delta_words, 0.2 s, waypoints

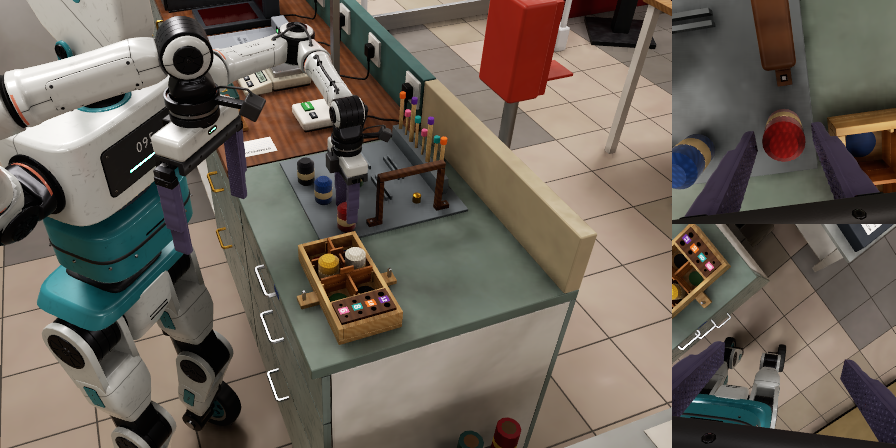R -183 602 735, 0 100 0, -45 0 -89, 128. L 18 958 1192, -1 100 0, 35 0 -94, 61. Base. Camera 1024, 0 64 76, 100 1 0

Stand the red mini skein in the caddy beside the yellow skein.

L up 1 tipaway 0 close 23 B500500499
